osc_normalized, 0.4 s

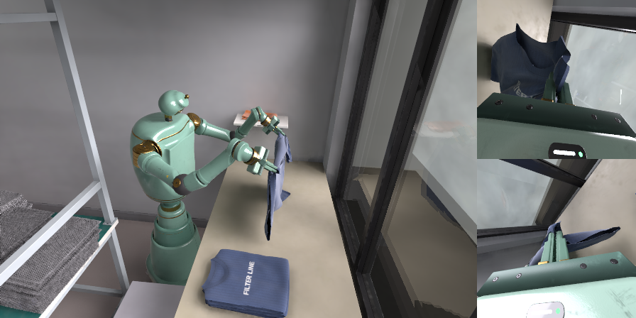R 690 -199 1271, 60 54 -59, -12 -67 -73, 3. L 611 388 1184, 74 20 -64, 63 13 77, 5. Base. Camera 896 -1243 1877, -29 83 -47, 94 33 1

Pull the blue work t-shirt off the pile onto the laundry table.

[-0.162, -0.037, -0.167, -0.063, 0.099, 0.157, 0.97, -0.162, -0.032, -0.172, -0.011, 0.049, -0.004, 0.92, 0.000, 0.000, 0.000]
